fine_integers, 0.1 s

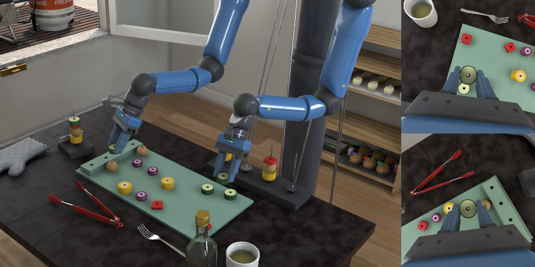R 644 -284 135, 44 -16 -88, -34 -94 0, 38. L 529 71 120, 47 3 -88, 8 -100 0, 38. Base. Camera 1609 834 993, -69 -54 -48, -63 77 2
64355,-28425,13451,29280,-5082,7315,3845,52852,7065,12005,-30309,-1227,-7535,3824,0,0,0

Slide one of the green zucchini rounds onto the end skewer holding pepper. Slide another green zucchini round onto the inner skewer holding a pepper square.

60931,-25721,16418,29303,-5051,7276,3480,50893,7627,15574,-30296,-1231,-7495,3458,-4,-8,-2
